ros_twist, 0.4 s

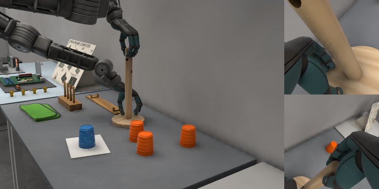R 642 -78 1098, 3 5 -100, 35 -94 -3, 21, tips 16 30 124, 22 65 125, 4 67 126, -13 60 122. L 666 -47 833, -3 -10 -99, -88 47 -2, 42, tips 16 -19 124, 21 -76 126, 4 -76 125, -13 -76 122. Base. Camera 7 -1094 1262, 55 79 -27, 82 -56 2

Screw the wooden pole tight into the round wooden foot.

right_twist: {linear: {x: 0.000, y: -0.001, z: -0.001}, angular: {x: -0.01, y: 0.00, z: -1.03}}
right_gripper: {position: 0.006}
right_thumb: {thumb_x: 0.000, thumb_y: 0.000, thumb_z: 0.000}
right_index: {index_x: 0.000, index_y: 0.000, index_z: 0.000}
right_middle: {middle_x: 0.000, middle_y: 0.000, middle_z: 0.000}
right_ring: {ring_x: 0.000, ring_y: 0.000, ring_z: 0.000}
left_twist: {linear: {x: 0.000, y: 0.000, z: 0.000}, angular: {x: 0.00, y: 0.00, z: 0.00}}
left_gripper: {position: 0.053}
left_thumb: {thumb_x: 0.000, thumb_y: 0.000, thumb_z: 0.000}
left_index: {index_x: 0.000, index_y: 0.000, index_z: 0.000}
left_middle: {middle_x: 0.000, middle_y: 0.000, middle_z: 0.000}
left_ring: {ring_x: 0.000, ring_y: 0.000, ring_z: 0.000}
cmd_vel: {linear: {x: 0.000, y: 0.000}, angular: {z: 0.000}}
